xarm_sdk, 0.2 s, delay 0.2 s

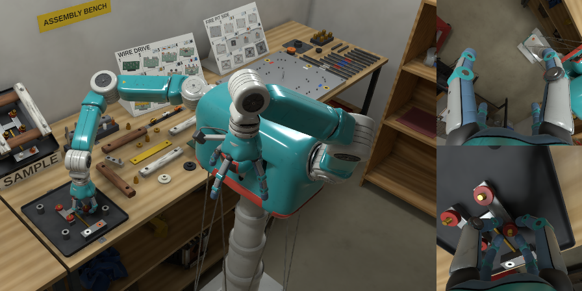R 456 -389 36, 0 1 -100, -22 98 0, 33, tips 0 -24 123, 23 0 123, 0 23 123, -23 0 123. L 433 237 576, 1 0 -100, 0 -100 0, 126, tips 0 73 123, 73 0 123, 0 -73 123, -73 0 123. Base. Camera 1031 679 1240, -60 -51 -62, -68 73 6
right.set_servo_cartesian([456.4, -389.3, 35.8, 179.7, 0.3, -167.5])
right.set_gripper_position(224)
right.move_thumb(0.0, -23.8, 122.6)
right.move_index(23.3, 0.0, 123.1)
right.move_middle(0.0, 22.8, 123.3)
right.move_ring(-22.9, 0.0, 123.0)
left.set_servo_cartesian([433.2, 237.1, 576.2, 179.9, -0.3, 0.0])
left.set_gripper_position(850)
left.move_thumb(0.0, 72.7, 123.1)
left.move_index(72.8, 0.0, 123.1)
left.move_middle(0.0, -72.8, 123.1)
left.move_ring(-72.8, 0.0, 123.1)
base.move(0.0, 0.0, 0.0)

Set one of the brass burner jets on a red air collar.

right.set_servo_cartesian([444.4, -397.8, 76.6, 180.1, -0.1, -164.5])
right.set_gripper_position(226)
right.move_thumb(0.0, -23.4, 123.3)
right.move_index(22.9, 0.0, 122.9)
right.move_middle(0.0, 23.1, 123.4)
right.move_ring(-23.3, 0.0, 123.0)
left.set_servo_cartesian([433.3, 236.8, 576.2, 179.9, -0.3, 0.0])
base.move(0.2, 0.0, 0.0)
